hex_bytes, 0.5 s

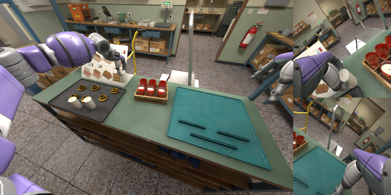R 380 203 248, 0 100 0, 33 0 94, 96, tips 15 -12 123, 21 106 124, 4 106 125, -13 107 122. L -159 340 564, 0 100 0, -32 0 -95, 38, tips 15 -19 125, 24 -73 126, 6 -72 125, -10 -43 56. Base. Camera 509, 0 72 70, 100 0 0

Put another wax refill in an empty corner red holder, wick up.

800800800800800800000800800800800800800800800800800800800D076906D4800800800C20800800800800800800800800800800800800800800800
